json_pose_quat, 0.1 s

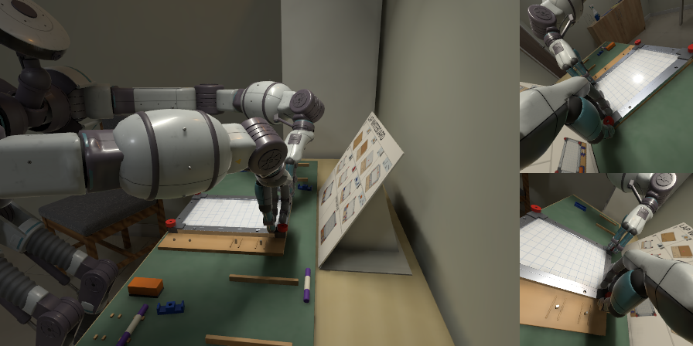R 833 -128 845, 1 1 -100, 22 97 2, 23, tips 22 37 153, 33 79 154, 9 82 155. L 853 82 844, -1 -2 -100, 21 98 -2, 21, tips 21 -37 153, 34 -79 155, 9 -79 154. Base. Camera 932 -871 1242, -16 93 -34, 99 16 -4
{"right": {"position": [0.833, -0.128, 0.845], "rotation": [0.005, 0.112, 0.994, 0.007], "gripper": 0.023, "thumb": [0.022, 0.037, 0.153], "index": [0.033, 0.079, 0.154], "middle": [0.009, 0.082, 0.155]}, "left": {"position": [0.853, 0.082, 0.844], "rotation": [0.003, -0.104, -0.995, 0.010], "gripper": 0.021, "thumb": [0.021, -0.037, 0.153], "index": [0.034, -0.079, 0.155], "middle": [0.009, -0.079, 0.154]}, "base": [0.000, 0.000, 0.000]}

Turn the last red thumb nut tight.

{"right": {"position": [0.844, -0.135, 0.844], "rotation": [0.003, 0.112, 0.994, 0.007], "gripper": 0.021, "index": [0.034, 0.079, 0.154], "middle": [0.009, 0.079, 0.154]}, "left": {"position": [0.853, 0.082, 0.843], "gripper": 0.022, "thumb": [0.021, -0.038, 0.153], "index": [0.034, -0.078, 0.154]}}
